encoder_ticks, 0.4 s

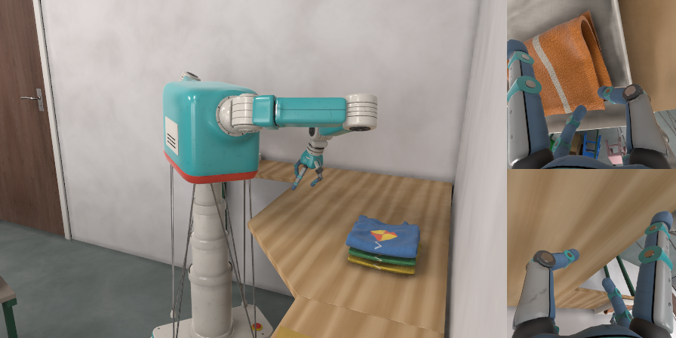R joints 83 57 -92 125 86 -49 -38, 344 -110 94, -4 36 -93, -52 79 33, 48, tips 0 -31 123, 90 0 114, 0 31 123, -96 0 109. L joints 32 97 -54 126 -104 72 22, 303 474 66, -2 17 -99, 93 -37 -8, 25, tips 0 20 121, 93 0 112, 0 -19 120, -94 0 110. Torso joints 428. Base. Camera -415 -1393 564, 38 88 -28, 92 -39 0
2989,2691,1000,3468,3026,1486,1616,48,0,-31,123,90,0,114,0,31,123,-96,0,109,2408,3154,1439,3480,859,2873,2296,25,0,20,121,93,0,112,0,-19,120,-94,0,110,428,0,0,2048

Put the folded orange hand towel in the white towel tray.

2989,2691,1000,3468,3026,1486,1616,48,0,-31,123,93,0,111,0,30,123,-96,0,109,2403,3149,1442,3458,884,2865,2336,38,0,25,124,95,0,109,0,-25,123,-97,0,108,428,0,0,2048
